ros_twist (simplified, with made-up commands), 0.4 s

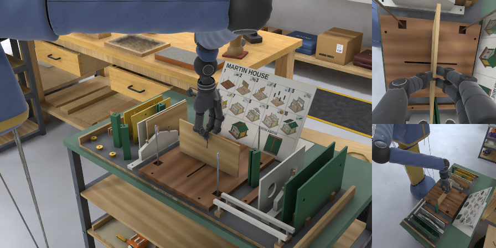R 734 -261 159, 7 3 -100, 99 8 8, 0, tips 0 -11 176, 15 10 177, -15 10 178. Base. Camera -245 -1243 968, 58 65 -49, 73 -68 -3

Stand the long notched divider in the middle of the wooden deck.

twist: {linear: {x: 0.000, y: 0.008, z: -0.008}, angular: {x: -0.04, y: -0.02, z: 0.00}}
gripper: {position: 0.000}
thumb: {thumb_x: 0.000, thumb_y: 0.000, thumb_z: 0.000}
index: {index_x: 0.000, index_y: 0.000, index_z: 0.000}
middle: {middle_x: 0.000, middle_y: 0.000, middle_z: 0.000}
cmd_vel: {linear: {x: 0.000, y: 0.000}, angular: {z: 0.000}}
